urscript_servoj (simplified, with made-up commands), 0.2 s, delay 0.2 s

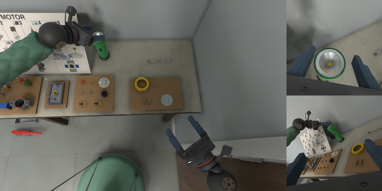R joints -43 18 16 124 -65 37 -69, 411 -340 236, 82 57 -7, 49 -76 -43, 110. L joints 29 28 -51 98 -154 45 18, 814 26 195, 63 -45 -63, -58 -82 0, 70. Torso joints 945. Camera 332 -200 789, 31 -1 -95, 5 -100 2
right: servoj([-0.7569, 0.3132, 0.2838, 2.1691, -1.1264, 0.6487, -1.2051])
right: rq_move(0)
left: servoj([0.5013, 0.4960, -0.8858, 1.7049, -2.6872, 0.7933, 0.3071])
left: rq_move(92)
set_torso([0.945])

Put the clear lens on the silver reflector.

right: servoj([-0.7563, 0.3125, 0.2835, 2.1676, -1.1260, 0.6495, -1.2065])
left: servoj([0.5166, 0.4551, -0.9715, 1.7708, -2.6733, 0.8408, 0.2660])
left: rq_move(89)
